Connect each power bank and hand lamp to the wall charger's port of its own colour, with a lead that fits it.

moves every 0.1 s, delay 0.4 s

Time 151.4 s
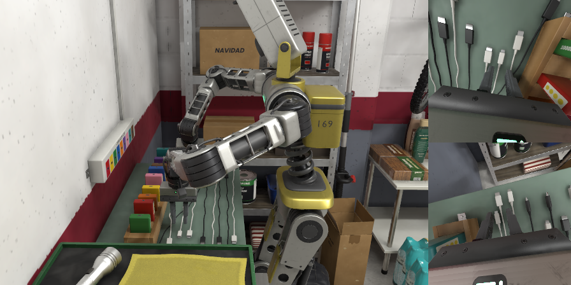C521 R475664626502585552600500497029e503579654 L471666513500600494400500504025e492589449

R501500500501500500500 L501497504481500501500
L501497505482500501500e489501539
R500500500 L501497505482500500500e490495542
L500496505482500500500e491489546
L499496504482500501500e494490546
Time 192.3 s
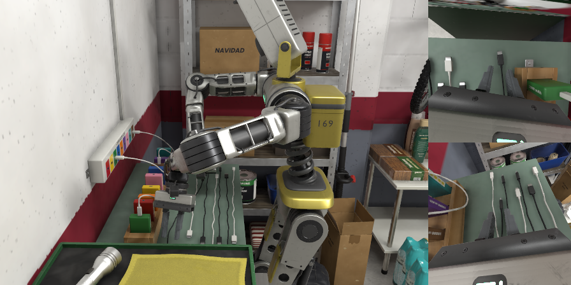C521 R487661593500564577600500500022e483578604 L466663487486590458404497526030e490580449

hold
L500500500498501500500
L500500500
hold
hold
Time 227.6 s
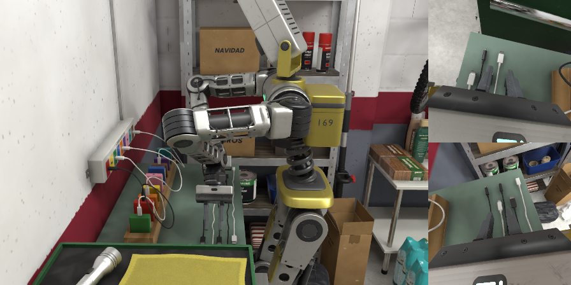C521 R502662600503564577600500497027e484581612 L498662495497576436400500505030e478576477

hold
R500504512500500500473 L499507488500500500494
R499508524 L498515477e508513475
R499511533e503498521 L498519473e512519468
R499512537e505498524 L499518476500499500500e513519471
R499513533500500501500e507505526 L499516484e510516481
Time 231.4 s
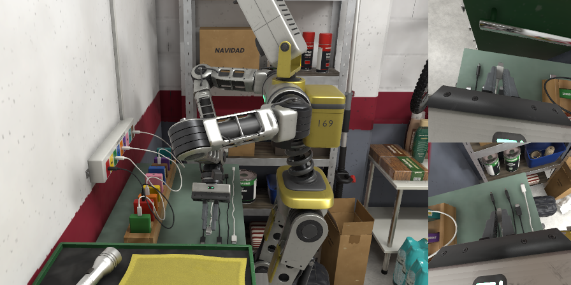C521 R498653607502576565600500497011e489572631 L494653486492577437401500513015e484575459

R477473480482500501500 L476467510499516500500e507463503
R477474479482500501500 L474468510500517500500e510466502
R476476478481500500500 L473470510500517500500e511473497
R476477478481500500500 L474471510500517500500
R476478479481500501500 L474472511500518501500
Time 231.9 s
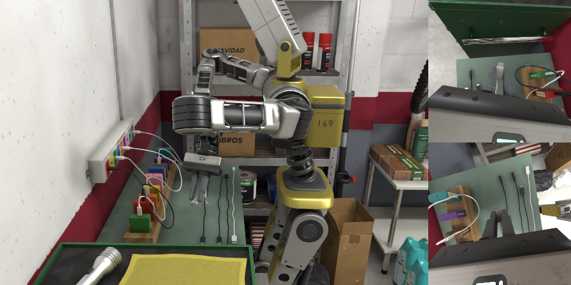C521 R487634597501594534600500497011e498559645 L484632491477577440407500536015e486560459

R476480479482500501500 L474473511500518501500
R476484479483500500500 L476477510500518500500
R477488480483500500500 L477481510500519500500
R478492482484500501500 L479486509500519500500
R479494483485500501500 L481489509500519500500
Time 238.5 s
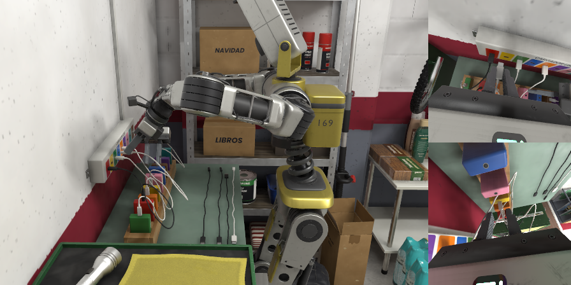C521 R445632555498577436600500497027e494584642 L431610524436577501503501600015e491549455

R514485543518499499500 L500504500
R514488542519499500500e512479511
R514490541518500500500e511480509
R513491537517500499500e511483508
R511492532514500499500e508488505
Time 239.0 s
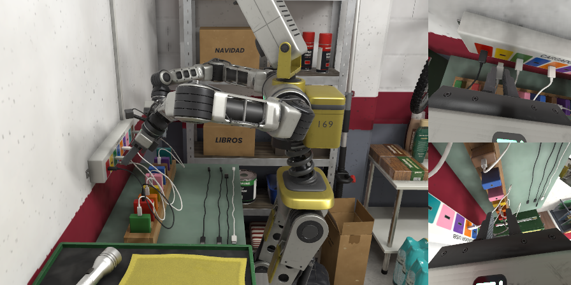C521 R450617577499587451600500497027e502572653 L429620526436576502503500600015e487555460

R507494522510500499500
R504497513507500500500
R502499506
hold
hold
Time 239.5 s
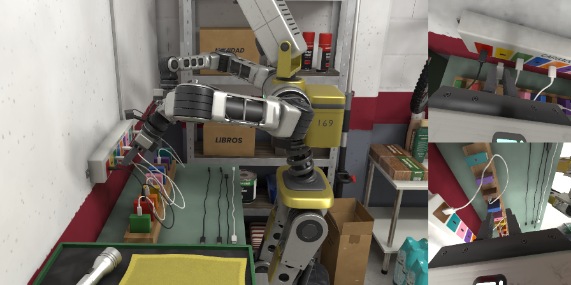C521 R457611597499598478600500497027e509562659 L429620526436577502503500600015e486555460

hold
R500500500
L496500500500499500500
L488500501
L483500501
L485500501500500501500
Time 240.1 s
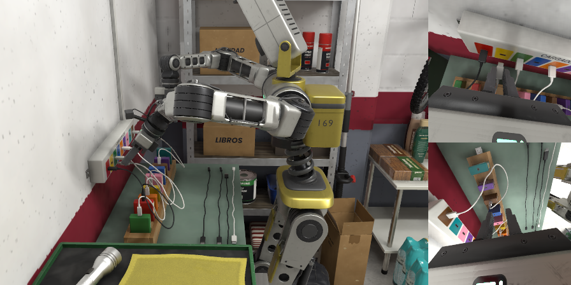C521 R458611599499598483600500497027e509561659 L429620526436577502503500600015e486555460

L487500500500500502500
L486500500
L484500500500500502500
hold
hold
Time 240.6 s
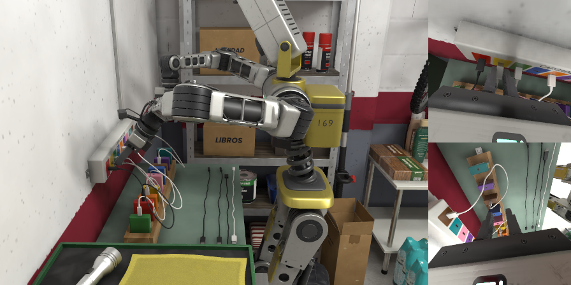C521 R458611599499598483600500497027e510561659 L423620526436576501502500600015e485556462

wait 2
L493500499
L496500499501500501500
L498500500
L499500500500499501511
hold
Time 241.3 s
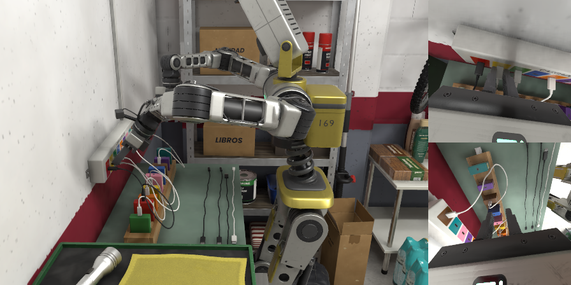C521 R458610599499598483600501497027e510561659 L422620526436577501502501600015e485556463

L500500500500500500500
hold
L502498499
L510489500
L519479499500499500500e508484494
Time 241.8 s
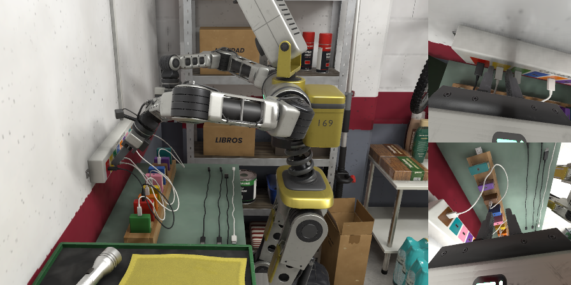C521 R458611599499598483600500497027e510561659 L421620526435576501502500600026e485556463

L526473496501494499500
L530472493502488498500
L528478491503484497500
R500500500501500500500 L523485490503483497500
R502500500503500500500 L521491489502482497500
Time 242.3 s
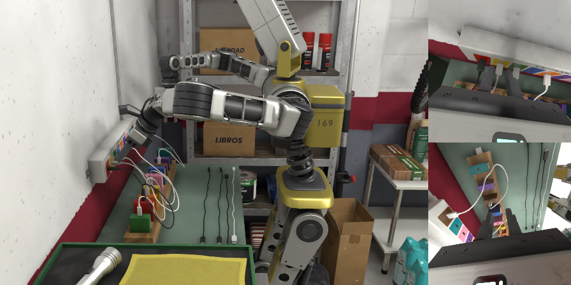C521 R458611599499598483600500497027e510561659 L425615526435576501501500600026e487553461

R505500500505500500503 L521494488500481498500
R507501500507500499500 L521498489499481499500
R508501500509500499500 L521501489499482500500e499493510
R509501500510500500500 L521503488498482501500e499492511
R510501501511500500500 L522504488497482501500
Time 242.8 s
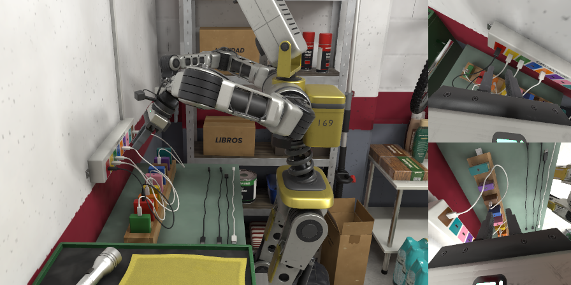C521 R458611599499599484600500497027e509561659 L438605522440579489477496597026e490546460

R511500501512499500500 L522505489497481501500
R511500500512500500500 L521507488497481501500
R512502500512500500500 L521508488496482501500
R513503501513500500500e493490488 L522509489496482501500e497495515
R514504501513500499500 L523510489496482501500e499490518
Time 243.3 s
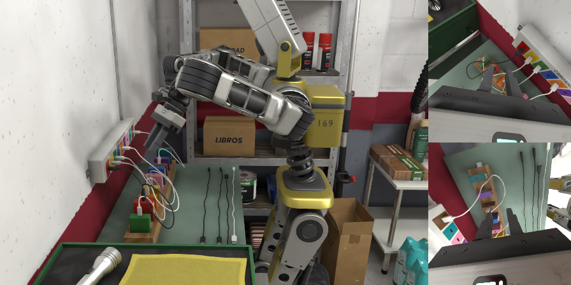C521 R463611599500600501600500497030e507558656 L451605515448578465443498582026e489542465

R516507501513500499500 L524512488496482501500e500489518
R519511500513500500500 L526516488496482501500e498494518
R521515500513500500500 L528520488497482501500e495502515
R525521500513500499500 L531525487497482501500e491511512
R528527500512500499500e487501480 L534531487497483501500e489518512
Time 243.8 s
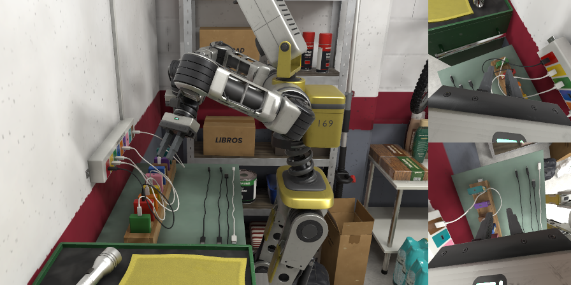C521 R469612600500597525600500498030e503553650 L463609508462574445418501557026e488540473

R531533500511500500500e487500477 L535536489497484501500
R533537500509500500500e485508476 L534538490497486501500
R534540500508500499500 L533539490497488501500
R534541500508500499500 L533540491498489501500e487538507
R533541500507500500500 L532541492498489501500e489542506
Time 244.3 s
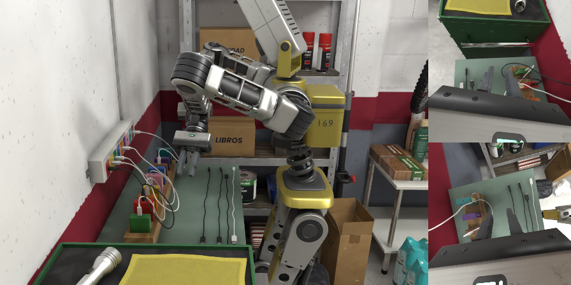C521 R482622600501588548600500498030e497553641 L479622501481569430404502527026e484543480

R531541499506500500500 L531542492499491501500
R528540500504500500500e491540480 L527540495499494500500
R524537500 L523537498
R517529500 L517529500
R511519499 L511519500
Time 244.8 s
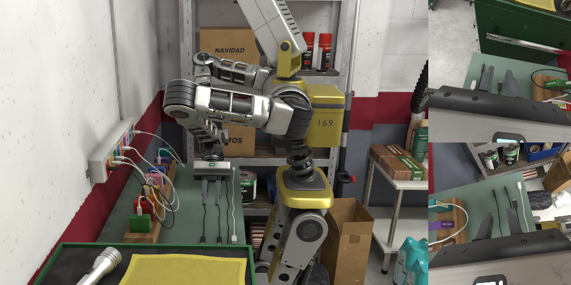C521 R498641600501580560600500498030e488563627 L496641496496565424400501506026e477562487

R505510499 L505509500
hold
hold
hold
hold
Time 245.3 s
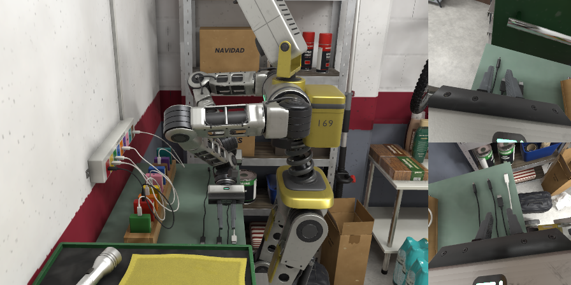C521 R511661600501577564600500498030e485580619 L508661494501564423400500499026e476578492

hold
R500507512500500500494 L500508488500500500492e501510483
R500515523 L500516477e503517474
R500519525e507511521 L500519473500500501500e506521469
R500518522e510517524 L500519477500501501500e506519472
R500517516e508516518 L500517484e507518479
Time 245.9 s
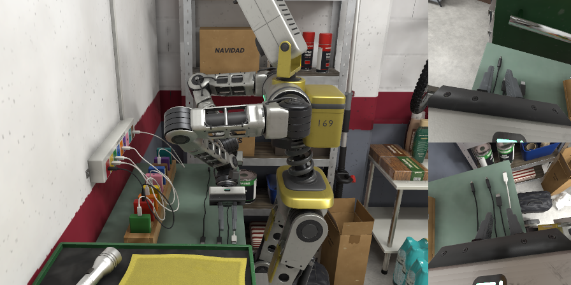C521 R512662600501577564600500498030e485581619 L509662494501564423400500499026e476579492

R500514509e504511507 L500514492e507516485
R500508503 L500508497e504510491
hold
hold
R500502501500500499500
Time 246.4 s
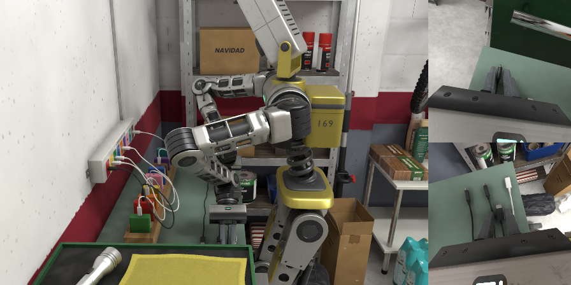C521 R512672611501577564600500498024e489587630 L509671482500564423400500500018e479589478

R500502501500500499476 L500501500501500500482
hold
hold
hold
hold
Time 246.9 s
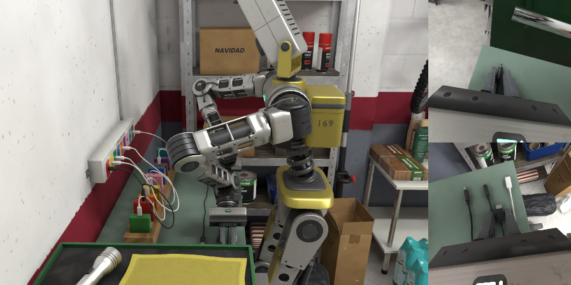C521 R512672611501576564600501498024e489587630 L509672482500564423400500500018e480592476

hold
R500488499 L497487502
R498473497500499499500 L495472505502500500500
R489463496500497500500 L489462511507500500500
R480460497500495500500 L480460515511500500500
R473459498500493500500 L474460518514500500500
R471460498501492500500 L471460520516500500500
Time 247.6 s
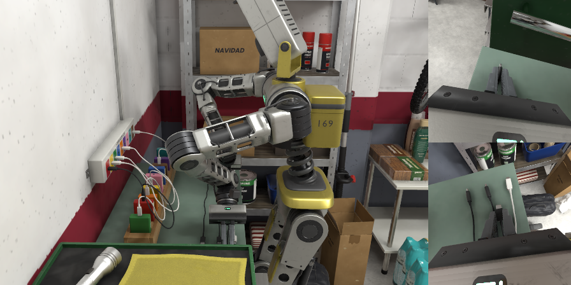C521 R511669611501577564600500499015e489586630 L508669483500565424400500500009e480590476

R470460498501490500500 L471461523518500500500
R470461498501487500500 L472464525519501500500
R471463498500486500500 L473467527519501500500
R471465498500485500500 L474469528518500500500e513482485
R472467498500484500500 L475471529518500500500e511486488
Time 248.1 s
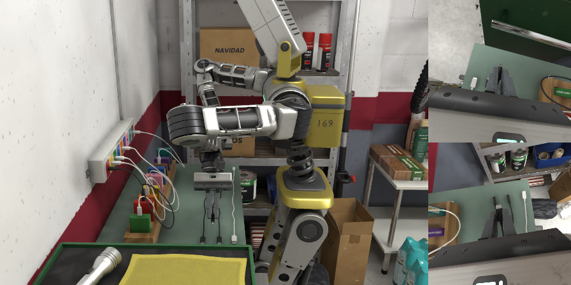C521 R499647610493577564599500511015e490569634 L496647492500582442400500500009e482569463

R472468498500483500500e514474509 L476472530519500500500e510492490
R472468498501482501500 L477473530519501500500e507496491
R472468498500482501500 L476473530519501500500e505497494
R474471498500482500500 L476475531519500500500
R474473498500481500500 L476477530519500500500
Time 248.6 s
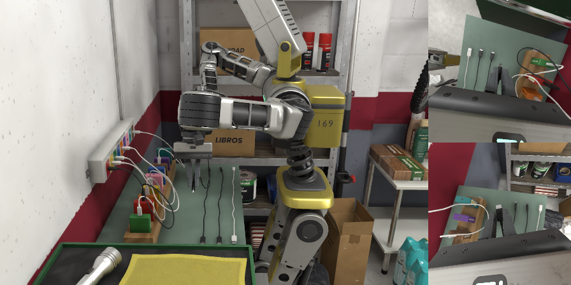C521 R483628609476577559593500538015e496553639 L482629507500597474400500501009e490557453

R475476498500481500500 L477481528518500500500
R477480498500481500500 L478485527517500500500
R479485498500481500500 L479489527516500500500
R480488498500481500500 L479492525515500500500
R482492498500481500500 L480496523515500500500
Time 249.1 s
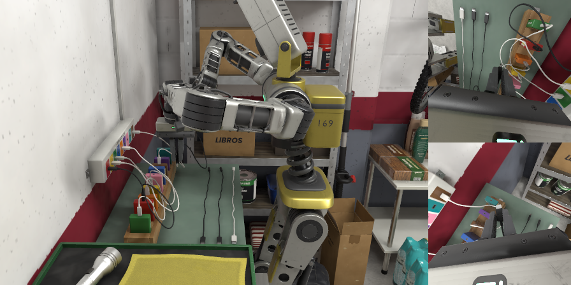C521 R468611608457577548574500567015e505543646 L469615524500600509400500502009e492556450

R484495498500481501500 L481498523514500500500
R485498498500481501500 L481500522513500500500e494511506
R485500498500481500500 L482502522513500500500e494509507
R485500498500481500500 L482505523513500500500
R485500498500482500500e511506511 L482509524513500500500
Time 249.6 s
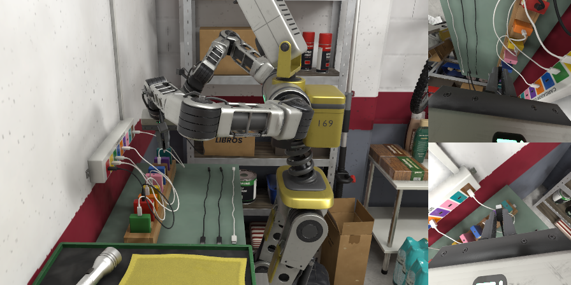C521 R458605607444577532549500587015e513543654 L459611536501594535400500502009e490562452

R485501498500484500500 L484515528511500501500
R485501498500486500500 L487522531509500501500
R488501499500491500500 L493528532506500500500
R490501500 L497532530
R492501500 L500532528
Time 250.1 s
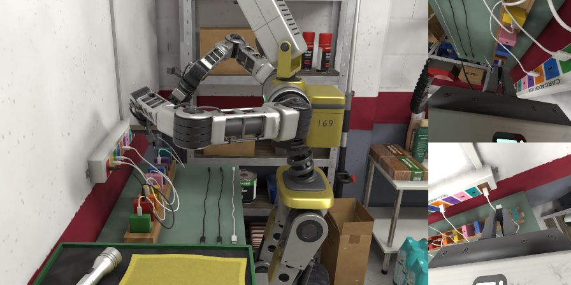C521 R449604606436576509513500599015e519547662 L448614551502581559400500503009e486569456

R493502500 L501531525e493512522
R495501500 L501524519e495507517
R496501500 L500515512
L500507506
hold
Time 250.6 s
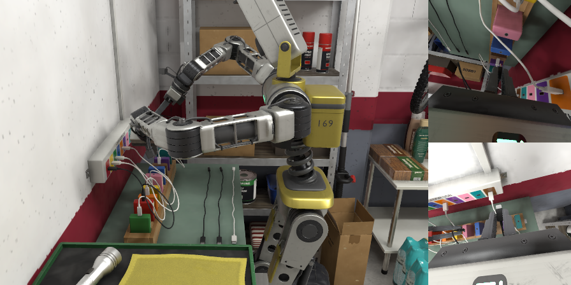C521 R443605605435576502502500600015e520549663 L445630567502577564400500503009e480580468

hold
hold
hold
hold
L501508500
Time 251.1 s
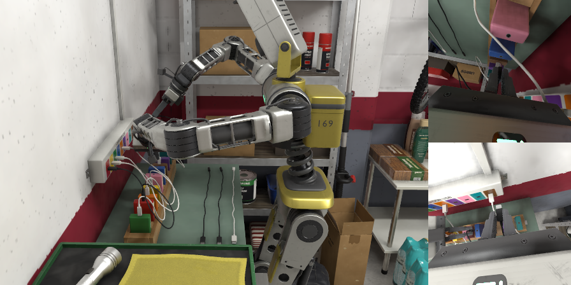C521 R442605605435576502503500600015e519549662 L445635572502577564400500503009e479582474

L502515501
L501517501
L500514500499500500500
L500513500
L500515499498500500500
L500514499
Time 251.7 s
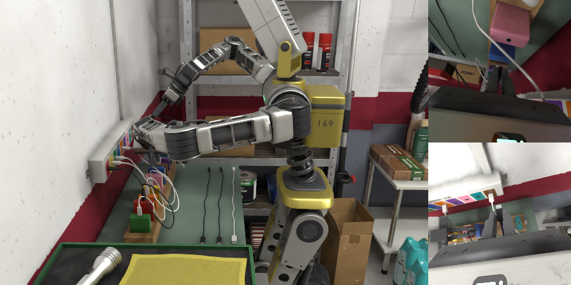C521 R442605605435576502503500600015e519549662 L446638572502577564400500503009e479584474

hold
hold
hold
L500506499498500499500
L500503499499500499500
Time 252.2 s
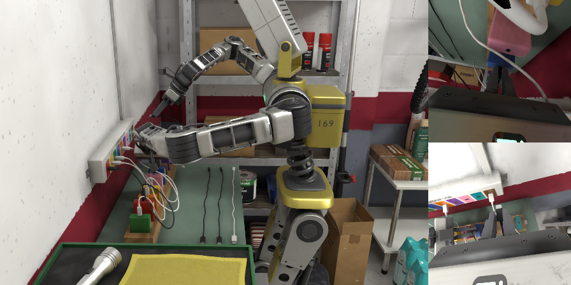C521 R442605605435576502503500600015e519549662 L446643572501577564400499503009e479587475

L500501499
L500501500500500500516
L500500500
hold
hold
L499498498
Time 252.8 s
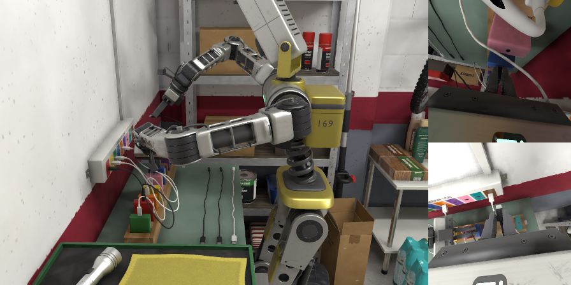C521 R442605605435576502503500600015e519549662 L446643572501577564400500503009e479587474

L499489491
R500500497 L500478482
R498500486 L500469474e506482476
R495501472 L500463468e508478473
R493503459 L500461465499501500500
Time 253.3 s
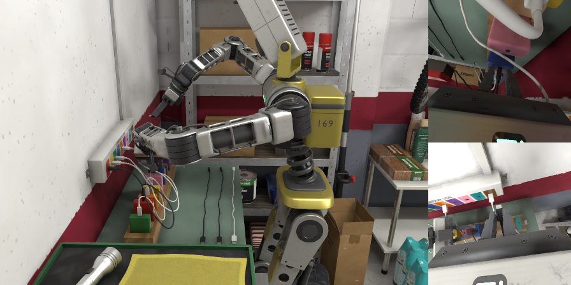C521 R442605605435576502503500600015e519549662 L446642571501577564400500503025e479587474

R492504450 L501462463498500500500
R491503446e467492455 L504468459494500499500
R491503445e470493452 L507476455489500499500
R491502445e474497452 L510484452485500500500
R491503446e477501451 L512491451483500500500
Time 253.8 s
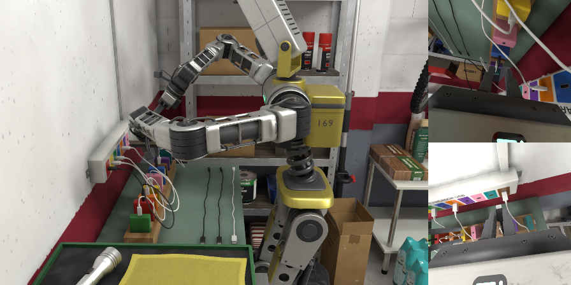C521 R440606594436576502503500600015e510546654 L446626557501577564400499503025e483578461

R491503446e480505451 L512494450481500500500
R491506449e484507453 L512494451481500500500
R491515462e488511463 L511495455483500500500
R492524477e490516475 L510496462485500499500
R493526490e493515487 L507498473489500499500
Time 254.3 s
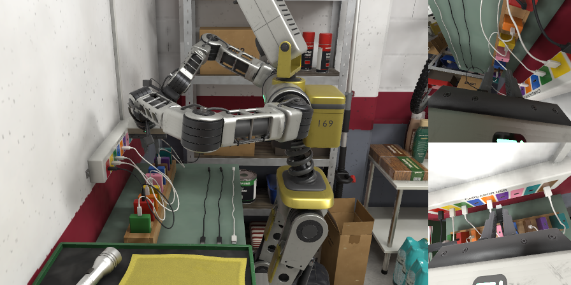C521 R434608562436577502503499600015e494544628 L450613530501590544400500502025e491567448

R495521498 L504499484493500500500
R498512500 L502500493
L500500498
hold
hold
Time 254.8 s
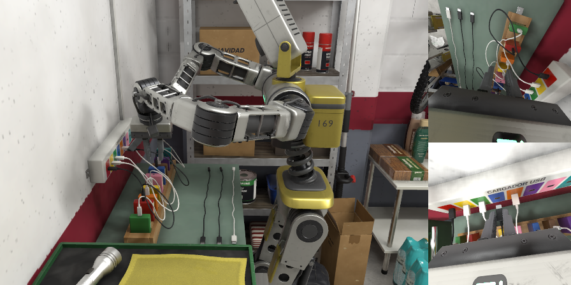C521 R430617547435576502503500600015e488551610 L455611510500598519400500502025e498561442

hold
hold
hold
hold
hold
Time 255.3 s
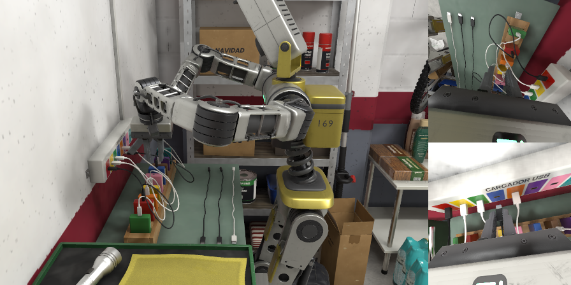C521 R430620547435576502503500600015e487552610 L455611509500598518400500502025e498561442

hold
hold
hold
hold
hold
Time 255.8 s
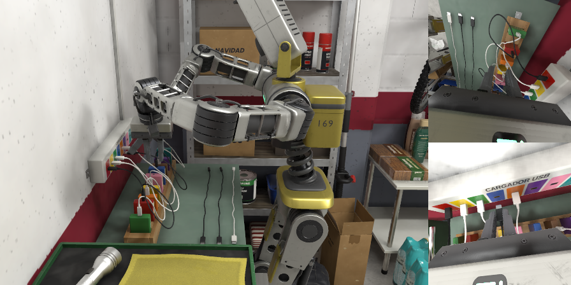C521 R430619547435576502503500600015e487552610 L455611509500598518400500502025e498561442

hold
hold
hold
hold
hold
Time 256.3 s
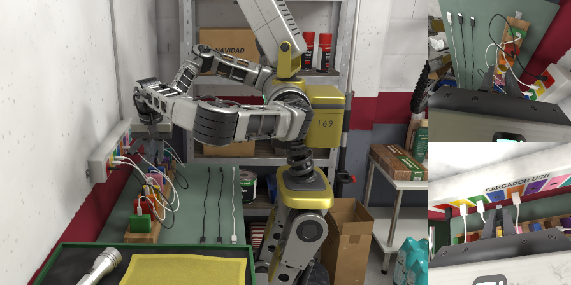C521 R430619547435576502503500600015e487552610 L455611509500598518400500502025e498561442

hold
hold
R491500500500500499500
R483501501
R483501501
R487501500500499501500
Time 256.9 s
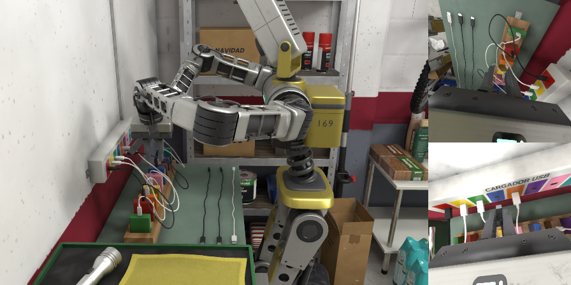C521 R430619547435576502503500600015e487552610 L455611509500598518400500502025e498561442

R493499500
hold
hold
hold
hold
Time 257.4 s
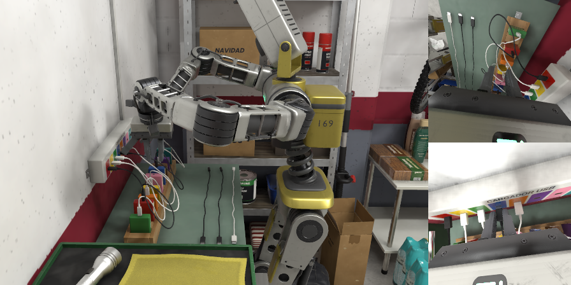C521 R424620547436577501502500600015e486554609 L456610509500598518400500502025e498561442

hold
hold
hold
hold
hold
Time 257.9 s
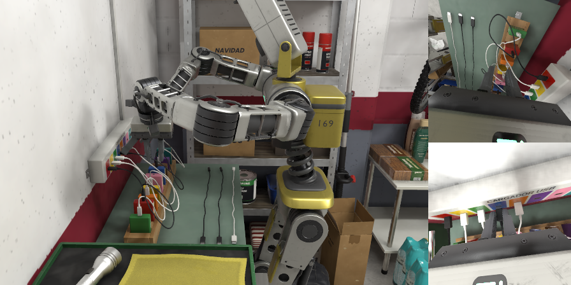C521 R424620547437577501502500600015e486555609 L455610509500598518400500502025e498561442

hold
R489500501499500502500
R484500501499500503500
R484500501
hold
hold
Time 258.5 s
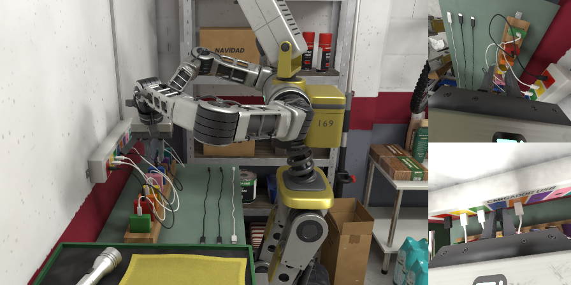C521 R424620547437577501502500600015e486555609 L455610509500598518400500502025e498561442

hold
R493499501500500502500
R496499501
R498499500500500501500
R499499500500500501511
hold
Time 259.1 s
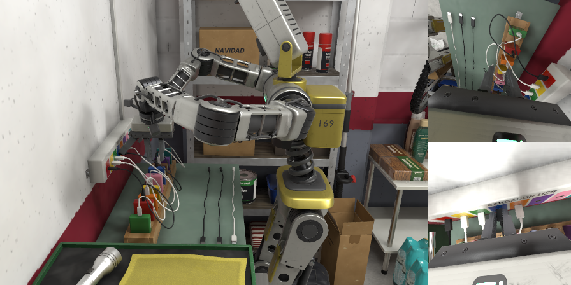C521 R422620547437577501502500600015e486556609 L456610509500598518400500502025e498561442

hold
hold
R502498500
R510489500
R519478501500502500500
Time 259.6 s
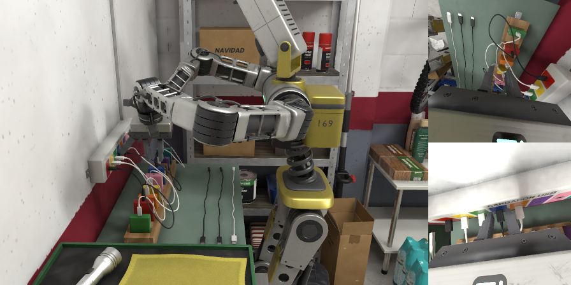C521 R422619547436577501502500600026e486555609 L455611509500598518400500502025e498561442

R526472503499507499500e508477504
R530472506498512498500e509476502
R528478508497515497500e508481501
R524485511497517497500 L501500500499500500500
R522490515498519497500 L503500500497500500500
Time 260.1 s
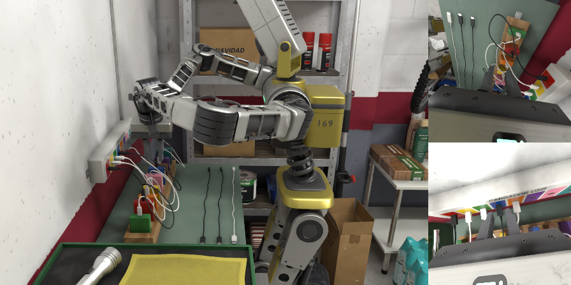C521 R428613548436577502504501600026e487552610 L455611509500598518400500502025e498561442

R523494518499519498500 L504500500495500500505
R524498522501519499500 L507501501493500500500
R523501526502519500500 L509501501490500500500
R523504530503518501500 L510500501488500500500
R524507533504518501500e504494506 L512500501487500500500e492487514
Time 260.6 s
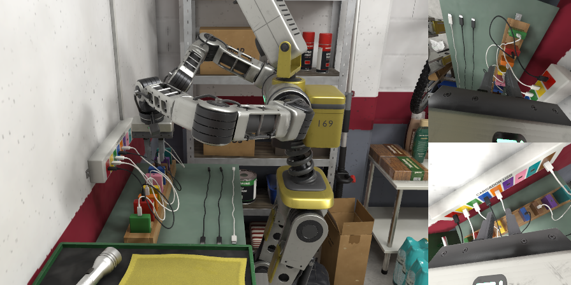C521 R442604553442580517534504594026e491542611 L456611509500599515400500502025e498561442

R525509534504518501500e504494506 L513501501486500500500
R525508534504518502500 L514501501485499500500
R525509535504519502500 L514502502485499500500
R526511535504519501500 L514504502485500500500
R527515535505518501500 L515507501486500500500
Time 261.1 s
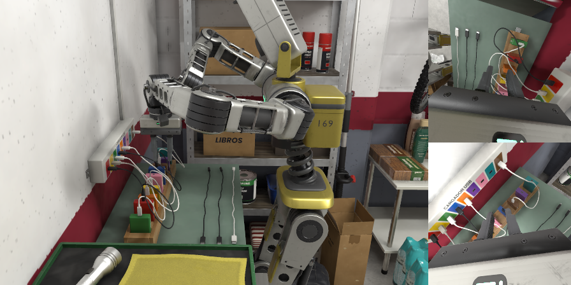C521 R455606569451578539564501577026e493539614 L462611509500600494400500502030e495556447

R527519535505518502500 L517512501486500500500
R527524535504517502500e497509508 L519519501486500500500
R528529534504516501500e496512508 L520525502487500500500
R528534531503515501500e493518506 L521531502488499500500
R526537528503513501500 L521536501490499500500
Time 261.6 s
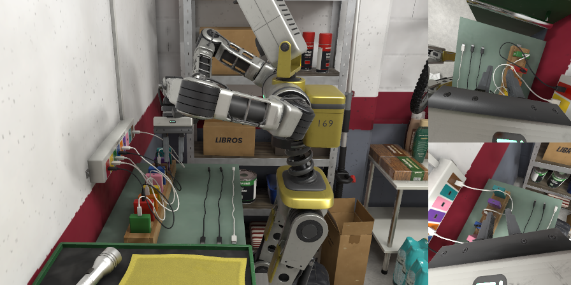C521 R469612588466572560586499551026e494539619 L470613510500594467400500501030e489551458

R524539526503511501500 L521540501491500500500
R523541525503511501500 L521542500491500499500e488522527
R523542524502510501500 L520542501492500499500
R521543522502509501500 L517543501493500500500
R514544515501507501500 L513544501496500500500
